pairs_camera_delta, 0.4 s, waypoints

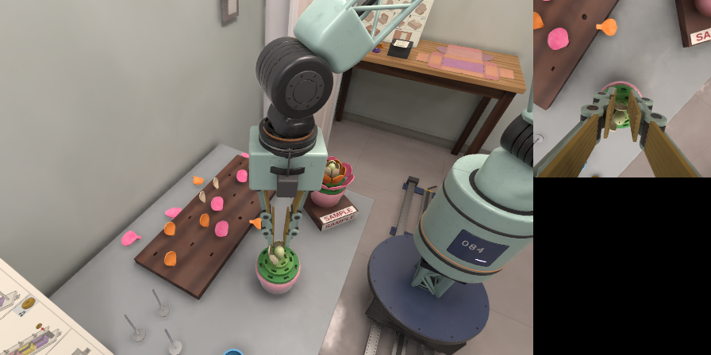R 26 119 619, -3 75 66, 100 1 2, 21. Camera 636, 3 -73 -68

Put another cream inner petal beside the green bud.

position x=+0 y=-1 z=-1 rotation rx=-0.1 ry=+0.0 rz=+0.0 grip=+7
